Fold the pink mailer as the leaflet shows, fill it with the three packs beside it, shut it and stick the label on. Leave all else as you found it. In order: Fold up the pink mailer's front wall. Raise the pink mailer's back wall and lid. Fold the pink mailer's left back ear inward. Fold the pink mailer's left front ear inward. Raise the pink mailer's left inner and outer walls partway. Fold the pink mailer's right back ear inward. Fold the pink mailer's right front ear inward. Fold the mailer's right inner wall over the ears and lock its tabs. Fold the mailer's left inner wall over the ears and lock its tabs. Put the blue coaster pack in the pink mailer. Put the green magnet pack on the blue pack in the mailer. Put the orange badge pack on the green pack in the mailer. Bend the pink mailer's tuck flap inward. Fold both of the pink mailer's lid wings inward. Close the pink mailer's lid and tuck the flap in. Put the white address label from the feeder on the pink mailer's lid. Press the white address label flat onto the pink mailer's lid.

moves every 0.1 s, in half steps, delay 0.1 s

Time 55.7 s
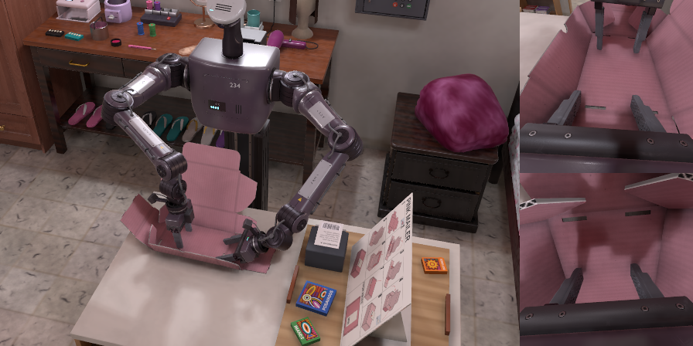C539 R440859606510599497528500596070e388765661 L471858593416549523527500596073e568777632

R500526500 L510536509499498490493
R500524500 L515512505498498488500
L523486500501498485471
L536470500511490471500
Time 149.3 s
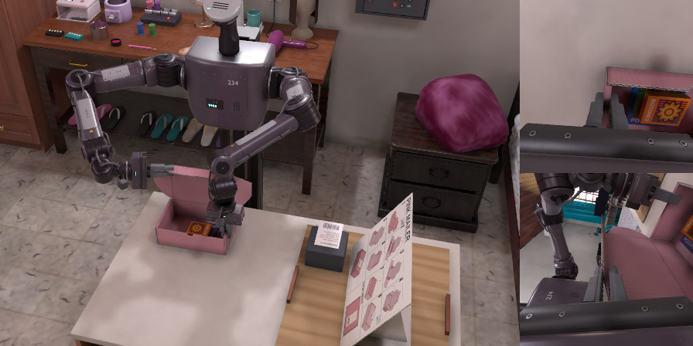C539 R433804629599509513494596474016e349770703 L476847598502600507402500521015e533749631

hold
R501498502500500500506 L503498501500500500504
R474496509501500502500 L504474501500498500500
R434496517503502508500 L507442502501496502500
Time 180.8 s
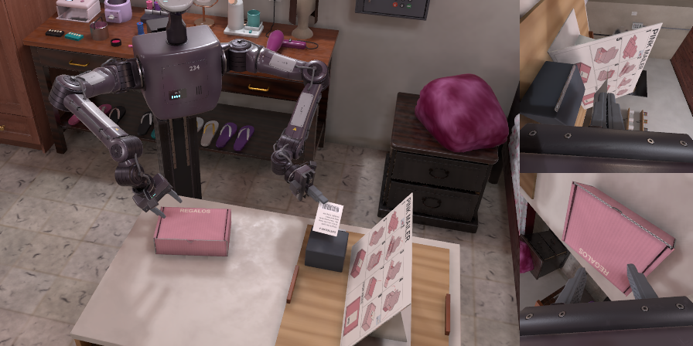C539 R433823606546585528427553457060e355744650 L554820608562514423509401489000e551772725

hold
R512500510506512506494 L475482507512522504500
R524504519513524512488 L449468512524542508500
R530504525514528514500 L441470519526548508500
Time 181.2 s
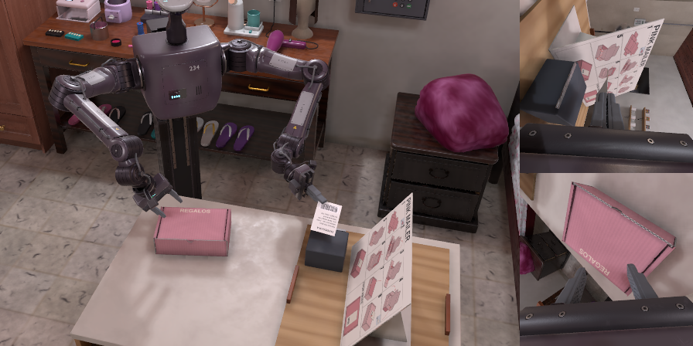C539 R434824606545585528425553461060e355744650 L552819608557517419509402485000e553771729

R530504525514528514482 L437482520526550508500
R530504523515528514500 L437488518524552508500e507478544
R528506520515530514494 L438492518522552509500e506476530
R528506520514530514500 L437494518522554509500
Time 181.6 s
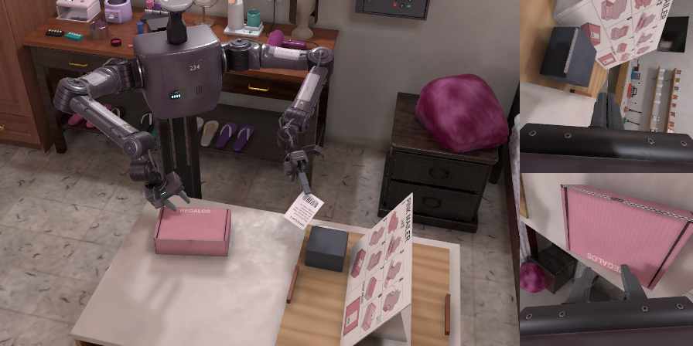C539 R441825612542587528413547484042e359746648 L538814613522536410504407464000e557767743

R527506522514528514494 L435494521520554508500
R527502522513528512500 L439494524516554509500
R527504522511528513494 L439496524516554509500
R527504522512528515500 L439498524514554510500
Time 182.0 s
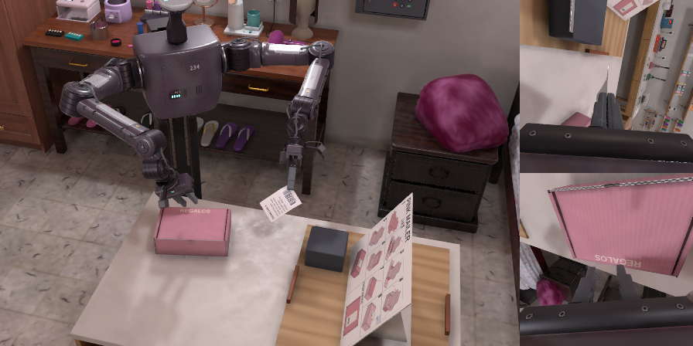C539 R448826616539588528408538509030e363748646 L525813617482550415492413450000e558764748

R529504522514530514495 L437500525512554510500
R527504522514530514500 L437500527510554511500
R526504520511528513493 L438498529508554512500e491490457
R527504522511530513500 L439500530509556514500e489488446
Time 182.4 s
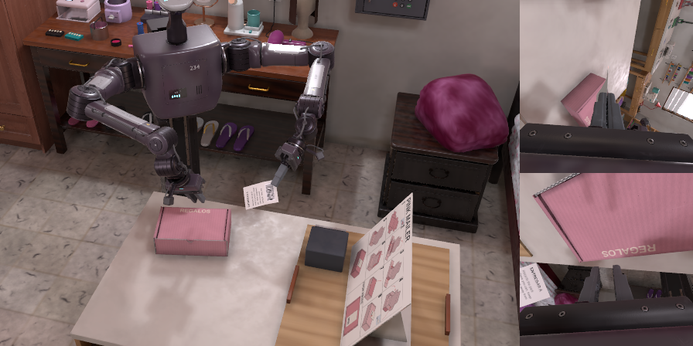C539 R454827620535589529409525533019e368750645 L511813622447555435477417448000e557763744

R527504522512530515497 L439502530507556514500e484492438
R527504522512530515500 L439504530506554517500
R527504522509530514493 L443504531504554518500
R526504520509528514500 L444506533505552520500
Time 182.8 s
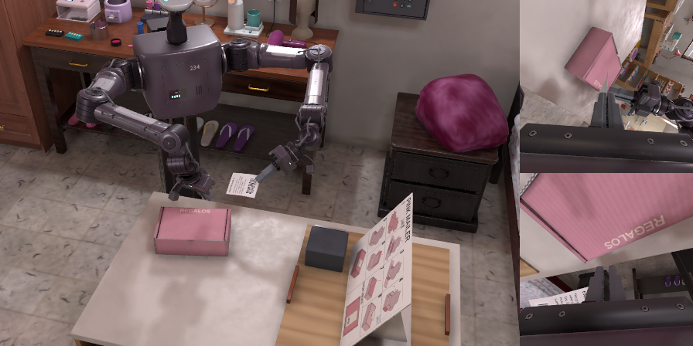C539 R461829625532590529418511555007e374752644 L498814629420550467466417456000e554761732

R524504521509526514500 L448508531505548520500
R514502514505518509500 L467506520502530512500
hold
hold
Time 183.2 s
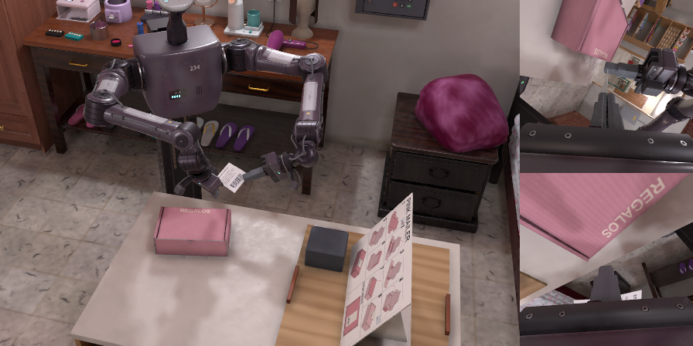C539 R466830628528591529429500570000e380753643 L489816634408539497464413465000e548762719

L498498505500500500500
hold
R498500501
L497500499
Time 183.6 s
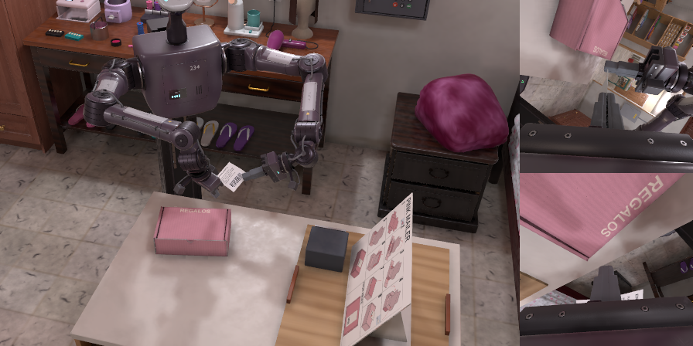C539 R466829628529591529429500571000e380753643 L489816635408539498464413466000e548762719

hold
hold
hold
B501502497
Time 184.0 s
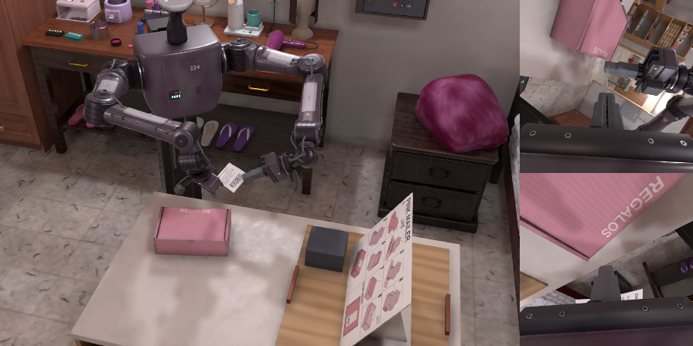C539 R466830628529591529429500570000e380754643 L489816634408539498464413466000e548762719

B502506490
B505513479
B508520468
B511526458
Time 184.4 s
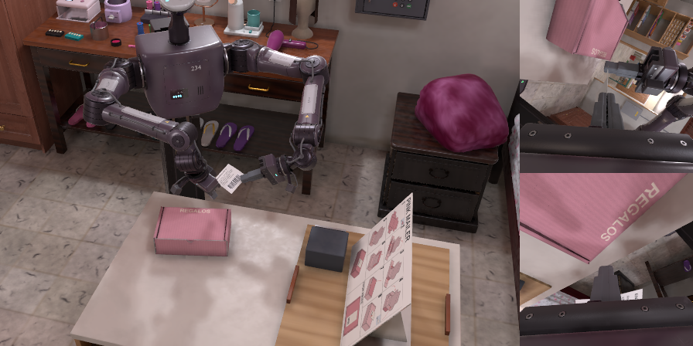C539 R464829626530591527432500574000e379754645 L487816632408539502462413467000e549762715

B513531450
B515536442
B517539435
B519542429
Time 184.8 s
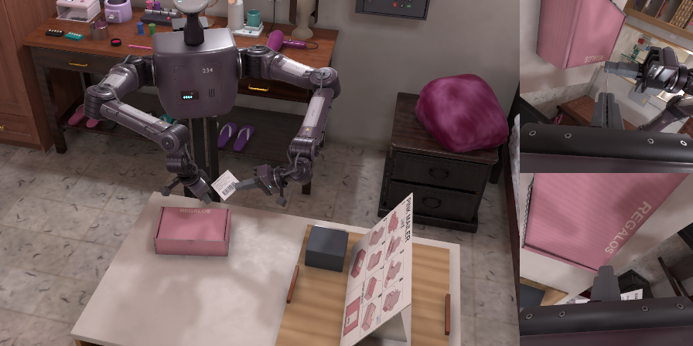C539 R459830620534591522445500584000e378754652 L482816622410539517457413474000e557762695

B520544426
B520546424
B521546425
B521545426
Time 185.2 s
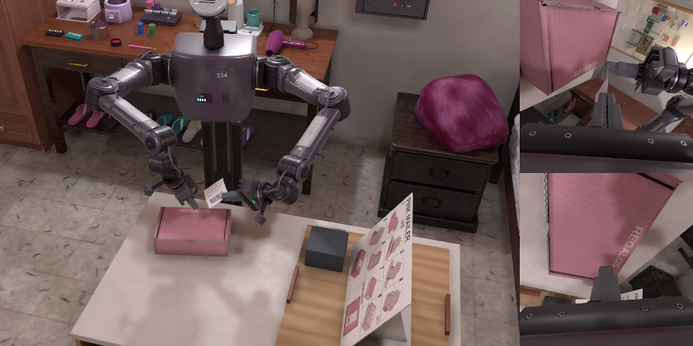C539 R449830614538591514466500594000e377754663 L472816610416539537453413484000e562762665

B519543429
B517540432
B516536438
B514532446
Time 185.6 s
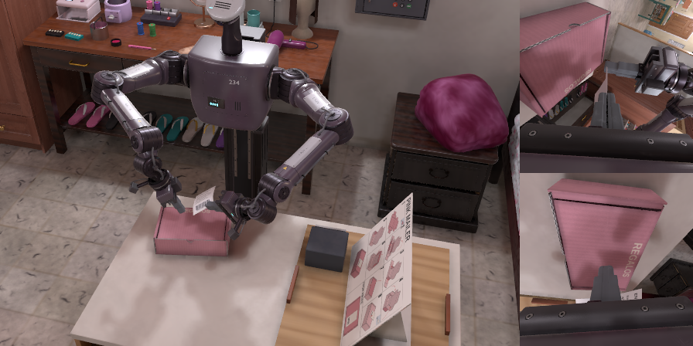C539 R439830609540591505488500599000e380754674 L460816601426539555450413495000e560762634

B512528455
B509522464
B506516474
B503509485
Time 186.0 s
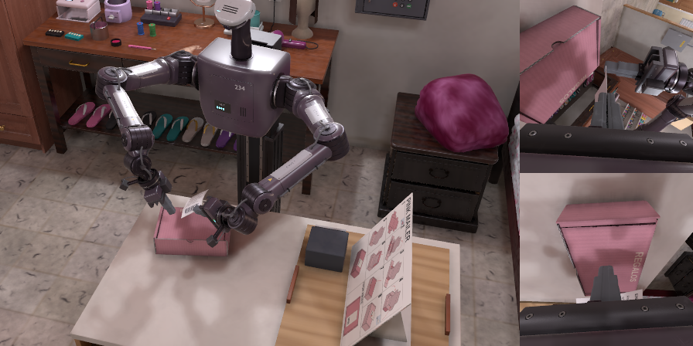C539 R432830608541591500501500600000e382754680 L452816596434539564450413502000e555762615

hold
hold
hold
hold
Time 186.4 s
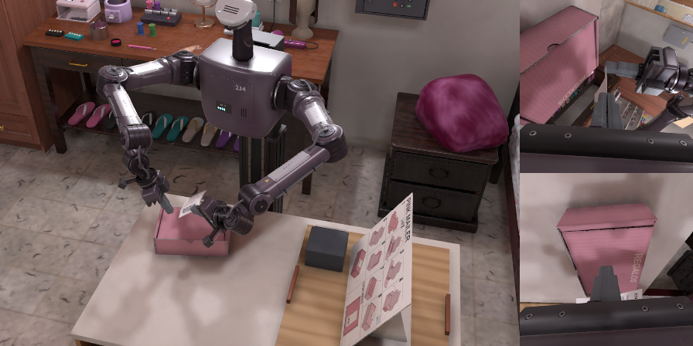C539 R431829608541591499502500600000e382754682 L451816597435539565450413503000e554762612

hold
R505506502 L503528501
R508510506500502500500 L506556504
R519514506499502503500 L506566504500502500500
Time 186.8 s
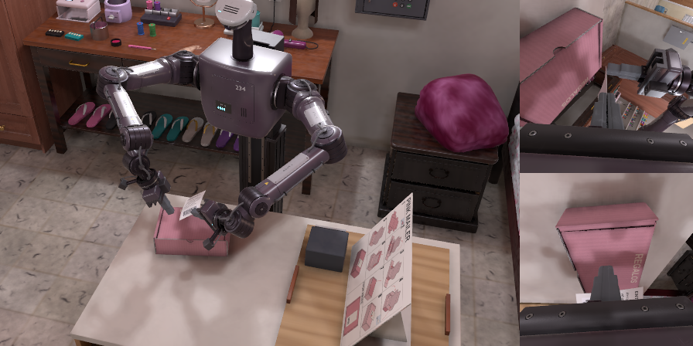C539 R432830608541591499503500600000e383754681 L452820596435539565450413502000e553763612

R529516504500502506500 L505558502
R539518503501500508500 L510544503
R545516501499500509500 L511528502
R547516502500500511500 L511520502
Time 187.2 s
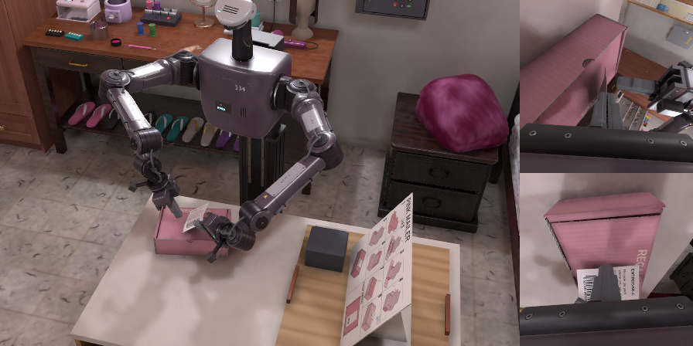C539 R439834608536593499503500600000e385755679 L453832596436539566450413503000e550768611

R544518503500500511500 L511516502
R529524503500500513500 L507508502
R511528502501500515500 L501502502
R503524503500500511500
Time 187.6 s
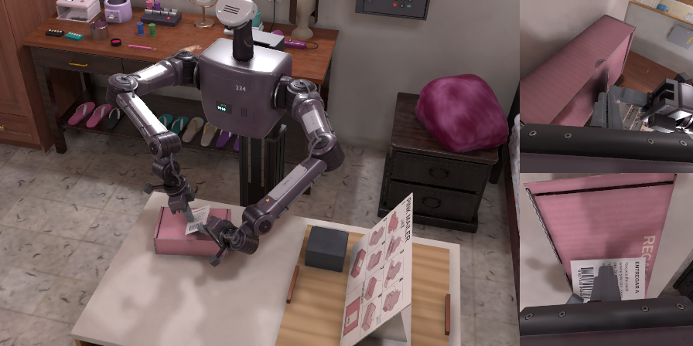C539 R447839608527596499503500600000e391756673 L455835596435539566450413503000e551770611

R499516503
R497508503
hold
hold
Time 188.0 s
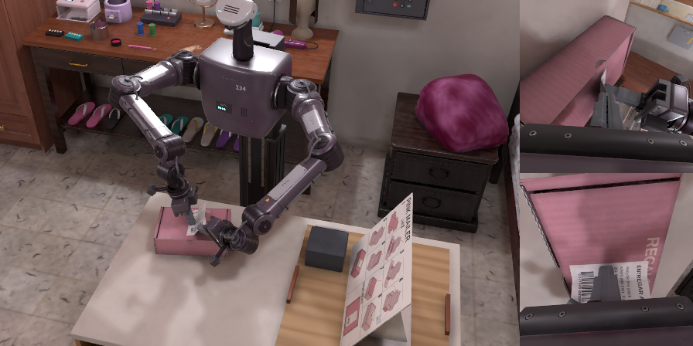C539 R448842608524597499503500600000e394757672 L455835596435539565450413503000e551770611

L499498503500500500514
hold
hold
hold
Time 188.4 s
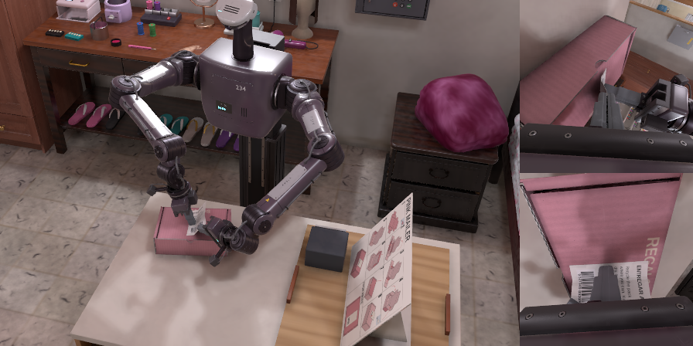C539 R448842608524597499503500600000e394757672 L455835596435539565450413503000e551770611

hold
hold
hold
hold
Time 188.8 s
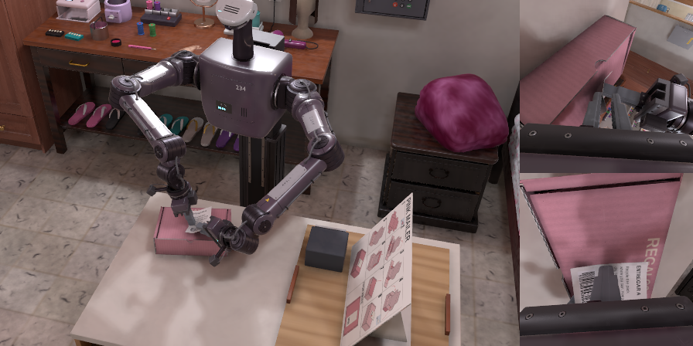C539 R448842608524597499503500600000e394757672 L455835596435539565450413503014e551770611

L501498502
L502496499
L513490489
L529480473
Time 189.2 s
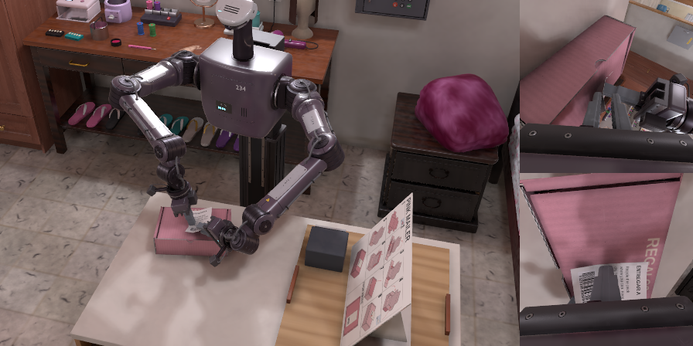C539 R448842608524597499503500600000e394757672 L456835595436539566450413503014e551770611

L549470464500494500511
L566462464500480500500
L575456467500470500522
L580454469500468500500
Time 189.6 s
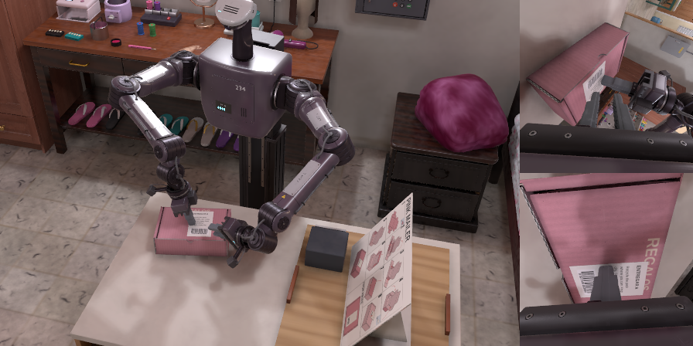C539 R448842608524597499503500600000e394757672 L468828587429539558450413498027e559766613

L580454467500468500514
L579456465500468500500
L560466477500476500500
L527484492500488500500
